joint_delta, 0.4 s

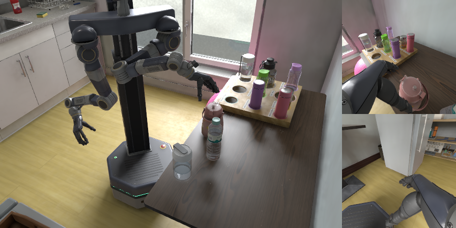R joints 85 -7 46 73 34 -110 -93, 62 -301 607, 27 54 -80, 89 -45 0, 96, tips 15 -12 123, 21 106 124, 4 106 125, -13 107 122, -28 104 102. L joints -71 69 83 125 -97 -66 72, 386 321 969, 47 19 -86, 37 -93 0, 96, tips 15 12 123, 21 -106 124, 4 -107 126, -13 -107 121, -28 -104 102. Torso joints 533. Base. Camera 1432 -163 1692, -78 22 -59, 29 96 -3

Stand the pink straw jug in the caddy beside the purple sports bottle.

R500500499501501500500500 L510483524484526512511500t500500500i500500500m500501500r500500500l500500500
